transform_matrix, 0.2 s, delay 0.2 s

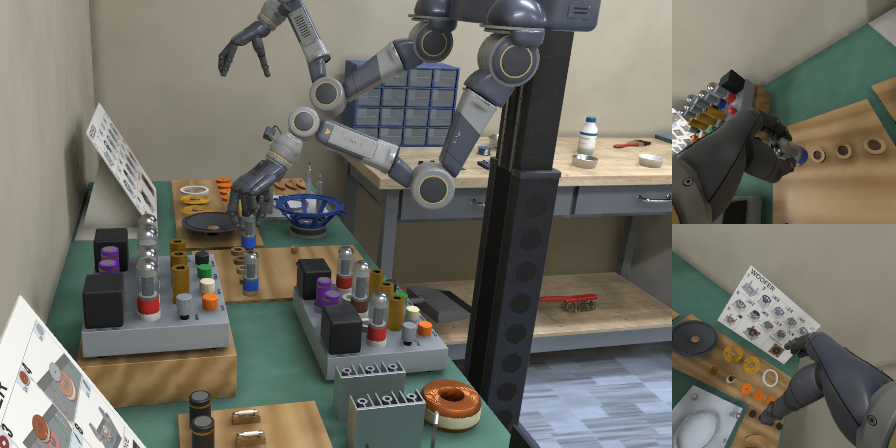R 541 -377 375, 0 0 -100, 100 0 0, 96, tips 15 -12 123, 21 106 124, 4 106 125, -13 107 122, -28 104 102. L 592 126 122, 0 1 -100, -95 -31 0, 23, tips 15 -29 124, 24 -66 125, 5 -67 125, -10 -40 61, -21 -40 54. Base. Camera 774 1481 595, -25 -91 -33, -97 25 6
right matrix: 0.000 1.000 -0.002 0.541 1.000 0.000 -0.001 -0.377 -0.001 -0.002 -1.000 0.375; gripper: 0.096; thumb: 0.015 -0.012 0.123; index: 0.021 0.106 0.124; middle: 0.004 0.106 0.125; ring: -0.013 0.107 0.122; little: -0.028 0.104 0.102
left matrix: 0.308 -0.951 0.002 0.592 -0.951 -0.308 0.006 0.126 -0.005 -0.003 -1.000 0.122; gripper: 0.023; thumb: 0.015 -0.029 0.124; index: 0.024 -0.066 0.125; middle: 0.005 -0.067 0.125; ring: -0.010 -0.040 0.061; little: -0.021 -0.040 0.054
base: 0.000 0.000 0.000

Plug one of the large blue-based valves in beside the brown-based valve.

right matrix: 0.000 1.000 -0.002 0.540 1.000 0.000 -0.001 -0.377 -0.001 -0.002 -1.000 0.375
left matrix: 0.128 -0.992 -0.003 0.556 -0.992 -0.128 0.002 0.204 -0.003 0.003 -1.000 0.173; gripper: 0.008; thumb: 0.019 -0.060 0.112; index: 0.021 -0.049 0.120; middle: 0.005 -0.051 0.118; ring: -0.010 -0.041 0.057; little: -0.021 -0.040 0.052
base: 0.000 0.000 -0.001
